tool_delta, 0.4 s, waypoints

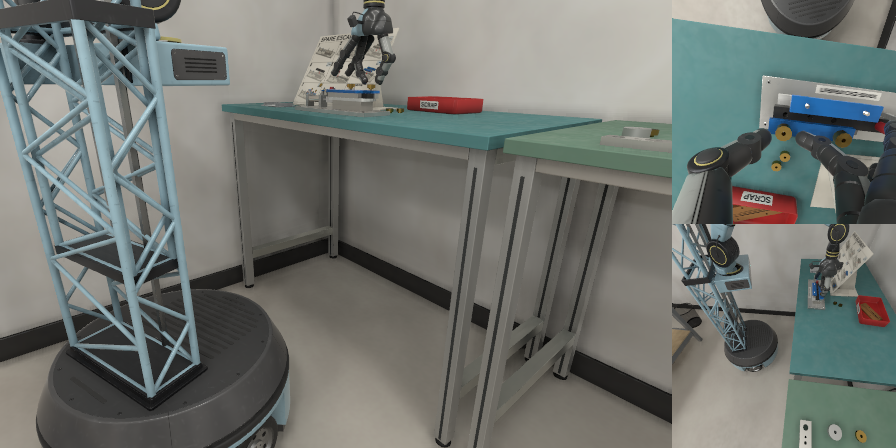R 105 -8 1230, 0 100 0, -69 0 72, 32, tips 0 -29 175, 30 125 157, 0 26 178, -30 125 157. Base. Camera 951, 0 35 94, 100 -1 0

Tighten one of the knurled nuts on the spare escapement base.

R500500511500500500491t500502500i500500500m500500500r500501499 B500500500
